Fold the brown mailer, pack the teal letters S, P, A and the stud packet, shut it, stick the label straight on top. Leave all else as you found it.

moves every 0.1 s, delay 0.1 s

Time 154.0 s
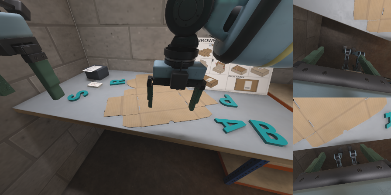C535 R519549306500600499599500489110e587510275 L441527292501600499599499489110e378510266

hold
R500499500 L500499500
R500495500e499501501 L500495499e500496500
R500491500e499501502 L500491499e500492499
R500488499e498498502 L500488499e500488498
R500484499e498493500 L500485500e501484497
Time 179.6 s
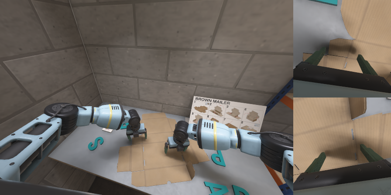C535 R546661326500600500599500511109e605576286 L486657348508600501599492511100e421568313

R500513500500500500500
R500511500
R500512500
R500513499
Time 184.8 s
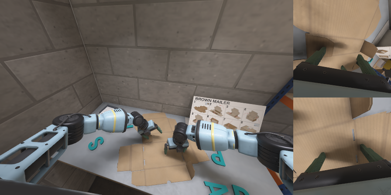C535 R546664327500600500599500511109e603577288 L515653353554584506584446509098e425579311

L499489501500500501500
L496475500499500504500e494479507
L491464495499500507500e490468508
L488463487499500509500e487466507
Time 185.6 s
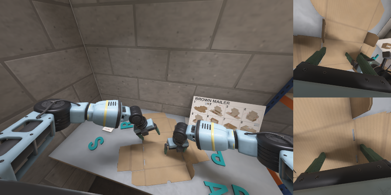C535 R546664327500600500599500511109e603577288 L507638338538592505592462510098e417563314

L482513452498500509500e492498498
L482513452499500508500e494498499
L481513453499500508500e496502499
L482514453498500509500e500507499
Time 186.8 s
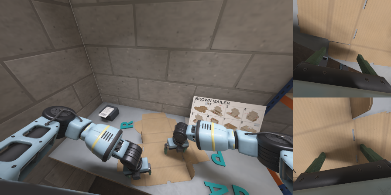C535 R546664327500600500599500511109e603577287 L491657296510600501599490511098e417571312

L500501502500500501500
hold
hold
hold
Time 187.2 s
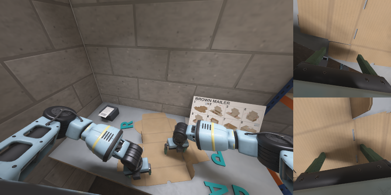C535 R546664327500600500599500511109e603577287 L491657297509600501599491511098e418571312

hold
L500501501
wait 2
L501509499
L501516498
L501516499
L501512501
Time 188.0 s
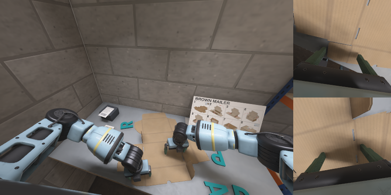C535 R546664327500600500599500511109e603577287 L491662296509600501599491511098e418574311

L503506502
L505505502
L507504502
L508503502
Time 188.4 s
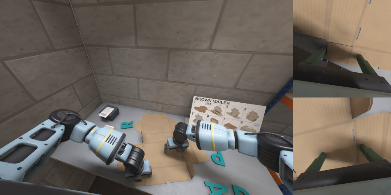C535 R546664327500600500599500511109e604577288 L492663296506600501599494511100e420575311

L508500502
L507498502500501496500
L505494502500501494500e492495499
L505490502500500491500e486494498
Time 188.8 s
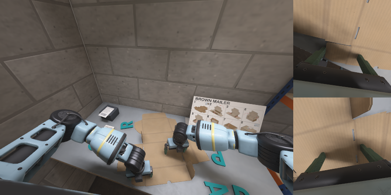C535 R546664327500600500599500511109e604577287 L493662296507600501599493510100e421575311

L505487502501500489500e480495496
L505486502501500487500e476497494
L506483502501500485500e473497492
L507482502502500484500e472497491
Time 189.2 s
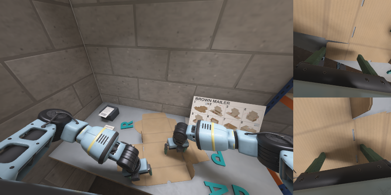C535 R546664327500600500599500511109e604577287 L493657296522598502597478511100e413573310

L508481502502500484500e473498490
L510481503501500485500
L514483503501501490500
L519485504
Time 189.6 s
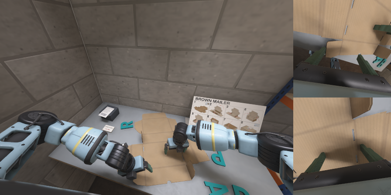C535 R546664327500600500599500511109e604577287 L495649296539592504591460510099e403571306

L525488504
L528493505500500497500
L529499505500500495500
L529505505500500493500
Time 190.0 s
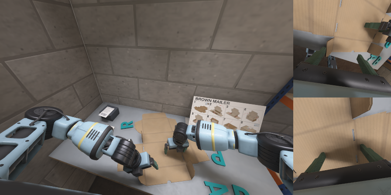C535 R546664327500600500599500511109e604577288 L502643297539592504592461510099e408569309

L528510505500500492500e513515501
L526516505500500491500e510518498
L522522504501500490500
L518521504501500489500
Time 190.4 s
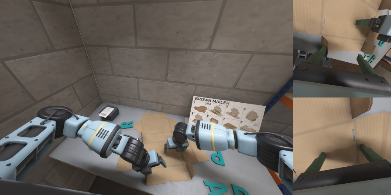C535 R546664327500600500599500511109e603577288 L512644298544590504589456510098e415570312

L515510504501500491500
L512511503501500493500
L509512502
L507512502
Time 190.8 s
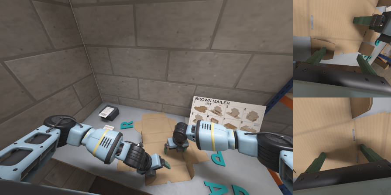C535 R546664327500600500599500511109e603577288 L518650299554584506584446509098e416580309

L506511502
L506509501
L504506501
hold
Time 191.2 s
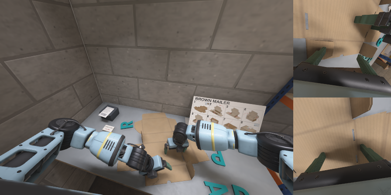C535 R546664327500600500599500511109e603577288 L521654299554584506584446509098e418583308

hold
L500498501501504501500
L500493501504508503500e507484509
L499489502506512505500
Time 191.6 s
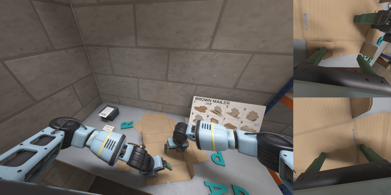C535 R546664327500600500599500511109e603577288 L521653299553585505585447505098e419582308

L498487501507515507500
L497486501508516507500
L498485500507516507500
L497485501507516508500
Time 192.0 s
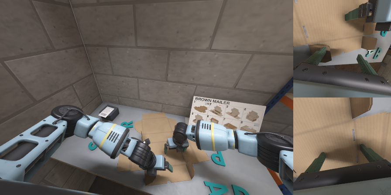C535 R546664327500600500599500511109e603577288 L520647299545589504588456480098e424571313

L498485501507516508500
L497487501506516507500e515470506
L497488500505517507500e514471505
L495489500505517507500
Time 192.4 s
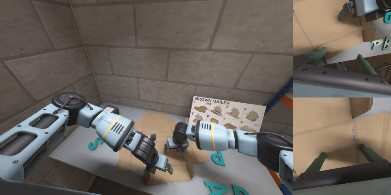C535 R546664327500600500599500511109e603577288 L518640299536593504584469455098e430559317

L493491500504517508500
L491494500504517508500
L490496500504517507500
L488499499504517507500
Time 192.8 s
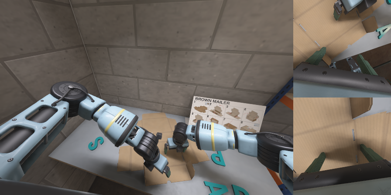C535 R546664327500600500599500511109e603577288 L515636298526597502572482432098e435549317

L486501499503517507500
L485502498502517507500
L485502498502517507500e505488499
L485503498502518507500e506488499
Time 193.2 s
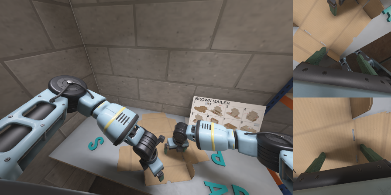C535 R546664327500600500599500511109e603577288 L509636297516599501553492415098e436544317

L485503499501518507500
L485504498501517507500
L485505499501517507500
L485513499500517506500
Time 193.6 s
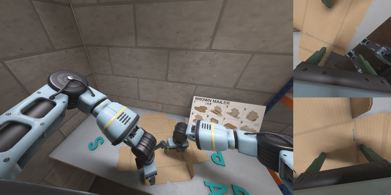C535 R546664327500600500599500511109e603577288 L502638296506600501529499404098e438540317

L486520499499516506500
L492523499499510504500
L498522501
L500516501
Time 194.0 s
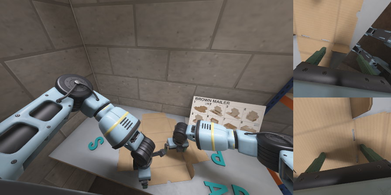C535 R546664327500600500599500511109e603577288 L498646295499600499510499401098e441543317

L500509501e498510501
hold
hold
L500500502
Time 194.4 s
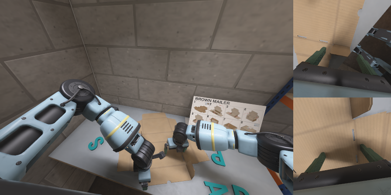C535 R546664327500600500599500511109e603577287 L498649295499600499510500401098e441547317

hold
hold
R500515501500500499500 L501510507
R501516502500499498500 L502518512501499499500e495520500
L500518515e489524500
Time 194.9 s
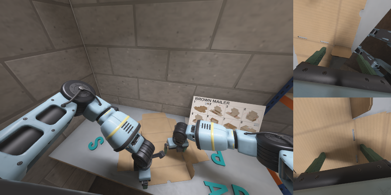C535 R546664328501600500599500511109e603577288 L498652297500600500511500401098e441548318

R501517502 L498510517e489514500
L499498517
L499487516
R502517501 L498482520
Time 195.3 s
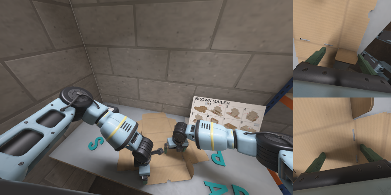C535 R546664328500600500599500511109e603577288 L497653302500600500511500401099e437554318

L498482525
L497485531
L497489531
L501496509
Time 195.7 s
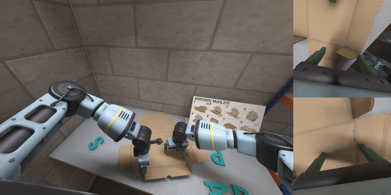C535 R546664328500600500599500511109e603577288 L496645310501600499511499401099e433548318

L507503484502500501491e513499501
L514513470503500501500e527507501
L521521468505500500487e535515500
L525526473507500500500
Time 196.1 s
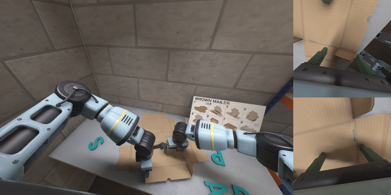C535 R546664328501600500599500511109e603577288 L501648302500600502511502401084e437549318

L525526480508500501488
L520524488510500501500
L514520495511500501495
L507512504511500501500
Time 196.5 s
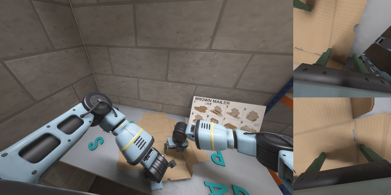C535 R546664328501600500599500511109e603577288 L510659294498599516511516402060e454558316

L502503511511500501500e508507496
L499493511509500501500e499505499
L499486509507500501500e497497501
L499483509502500500500e494490503
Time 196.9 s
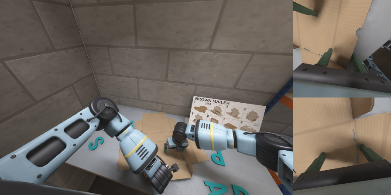C535 R546664328500600500599500511109e603577288 L511658297497595530511530405060e459562314

L499482512497500500500e489484505
L499484516494500500500
L498487520492500499500
L498490524490500499500
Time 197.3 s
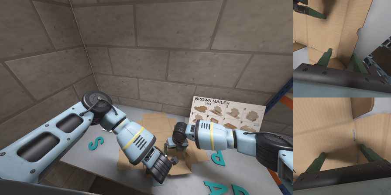C535 R546664328500600500599500511109e603577288 L510651301497597525510526404061e455557316

L497494527489499499500
L497499528489499499500
L497504525490500499483
L499507514492500499500
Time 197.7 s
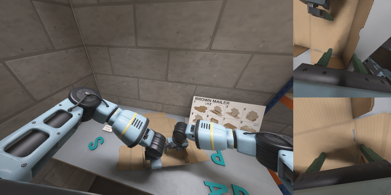C535 R546664328500600500599500511109e603577288 L509648310499600509511509401061e446554317

L500509503494500499472
L501509497496500500500
L501509496498500500481
L501509495
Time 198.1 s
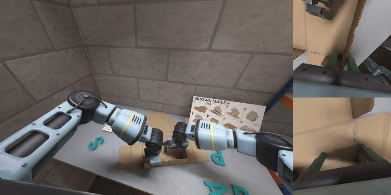C535 R546664328500600500599500511109e603577288 L510651309500600500511500401022e443557317

L500508496500499500485
L500506496
L500506499
L500506499
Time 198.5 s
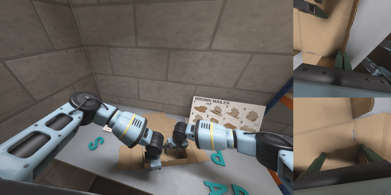C535 R546664328500600500599500511109e603577288 L510652307500600501511501401003e444559317

hold
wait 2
L500509500
L500512500e503505500
L500513500
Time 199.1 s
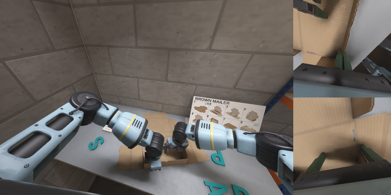C535 R546664328501600500599500511109e603577288 L510652307500600502511502401003e444559317

hold
hold
R502503500
R502488500
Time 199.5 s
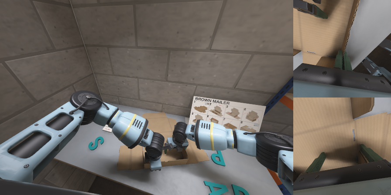C535 R546664328500600500599500511109e603577288 L510652307500600502511502401003e445558317

R502466500
R502450502501499499500
R502454504500494499500e507472503
R504465508499488499500
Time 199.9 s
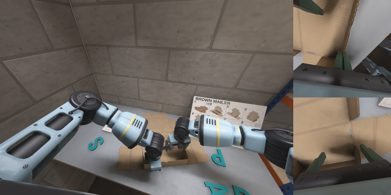C535 R546650327502600501599498512109e607571288 L510652306500600501511501401003e445558317

R506479511498483500500 L500513500
R507489512499481500500
R507495512499481500500
R506497513499481500497
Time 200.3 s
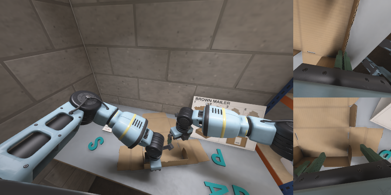C535 R548639331502600500594498534109e608563289 L510652306500600501511501401003e445558317

R506498513499481500500
R506497513500481500500
R506498513500481500500
R505499513499481500500
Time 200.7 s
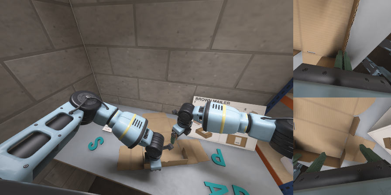C535 R551637337502600500580498560106e607562289 L510652306500600501511501401003e445558317

R505501513499481500500e496496503
R505501514500481501497e496496503
R505502514500481501500
R504502514500481500500
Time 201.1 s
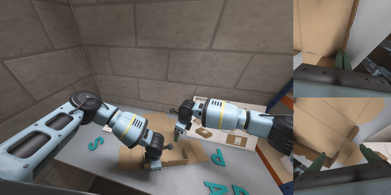C535 R553637342502600500559499580104e606561291 L510652306500600501511501401003e445558317

R503504514500481500500
R502504514500481500500
R502505514500481500500
R502505514500481500497
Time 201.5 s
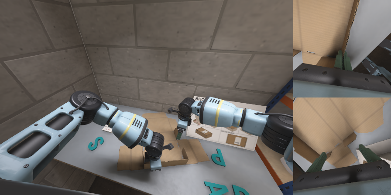C535 R554637348501600501534499594103e603561292 L510652306500600501511501401003e445558317

R503506514499481500500
R503507515500481500500
R502512515500482500500
R502518514500483500500
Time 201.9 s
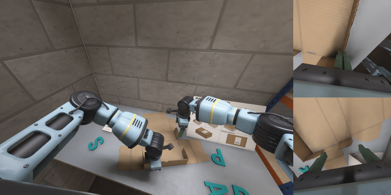C535 R555639354501600500505500600100e598563294 L510652306500600501511501401003e445558317

R501522509500489500500
R501522504e493508501
R501516501e496505500
R501509501e498503500
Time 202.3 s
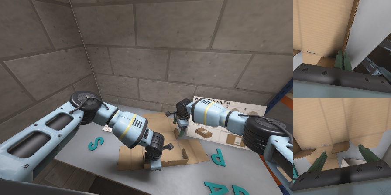C535 R556647357501600500488500599100e593567295 L510652306500600501511501401003e445558317

R500504501
hold
hold
hold
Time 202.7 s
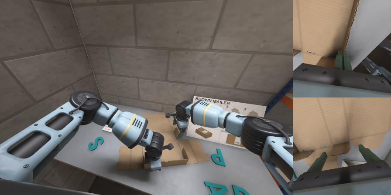C535 R555650357501600500489500599100e592568295 L510652306500600501511501401003e445558317

hold
R501513497500501501500
R502523492
R502521490499501500500
R501511491
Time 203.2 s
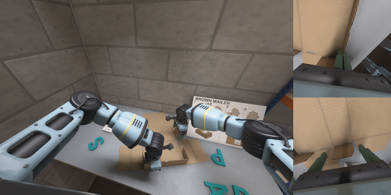C535 R556655355500600500490500599100e593571294 L510652306500600501511501401003e445558317

R501505491
R502500490
R502494490
R501491487
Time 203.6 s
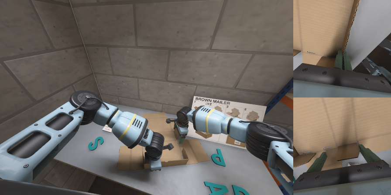C535 R556656351500600501490499600101e596572293 L510652306500600501510501401003e445558316

R502489486
R502488485
R502489484
R502491483e513491495
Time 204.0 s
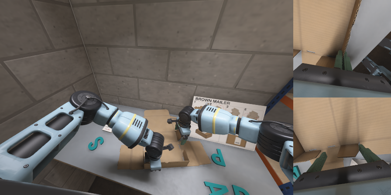C535 R557650346500600502490498600101e602568291 L510652306500600500509500400003e445558316

R502493483e512491494
R502492485
R502495485
R502498487
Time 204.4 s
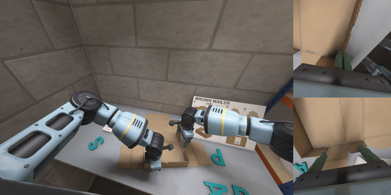C535 R557647339500600500490500600100e608565288 L510653306500600500509500400003e445558317

R502499492
R501500496
hold
hold
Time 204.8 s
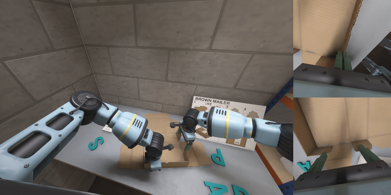C535 R558646335500600500490500600100e611564287 L510653306500600500509500400003e445558317

R500501501
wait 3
R504500507500504501500
R506499513500507501500
R504496518
